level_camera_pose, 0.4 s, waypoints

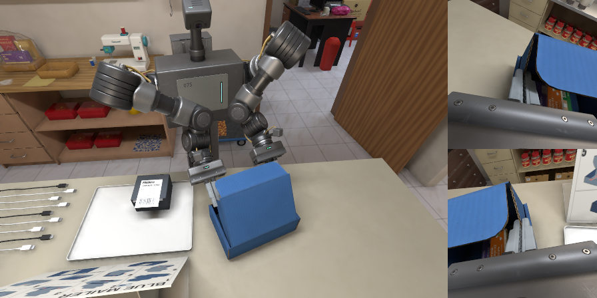R -26 560 371, 33 50 -80, -93 2 -37, 2. L 178 560 457, 36 48 -80, -91 -2 -41, 2. Base. Camera 1544, -1 68 73, 100 1 0
R494640343533550420407502463002 L545640364536548420409498459002 B500500500

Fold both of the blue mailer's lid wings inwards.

R493646345534543416407502463003 L544646366537540416409498459016
